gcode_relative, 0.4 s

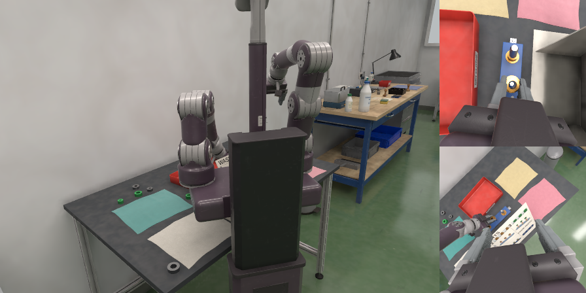R 350 -190 468, 54 0 -84, 0 -100 -1, 94. L 449 -21 111, 25 -44 -86, -87 -50 0, 26. Base. Camera -941 287 761, 92 -17 -34, -20 -98 -4

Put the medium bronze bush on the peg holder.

T2 G91 G1 X-0.6 Y0.1 Z-11.5 A0.0 B0.0 C0.0 S20.6
